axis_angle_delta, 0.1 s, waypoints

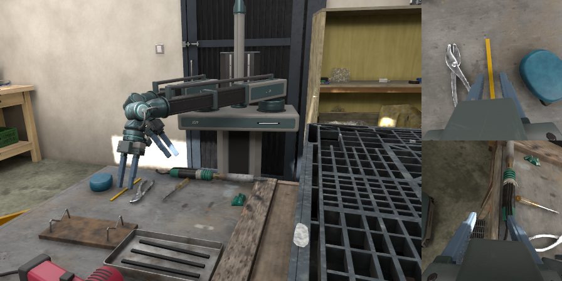R 600 -211 65, 28 65 -71, 96 -16 23, 56. L 781 -316 19, 43 -9 -90, -19 -98 1, 28. Camera 1628 82 421, -95 -14 -28, -14 99 -2

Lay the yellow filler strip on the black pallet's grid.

right position: 0.0 0.0 -0.1; rotation: -0.79 -0.61 0.04 0.2
left position: 0.0 0.0 -0.1; rotation: 0.65 0.76 0.01 0.8
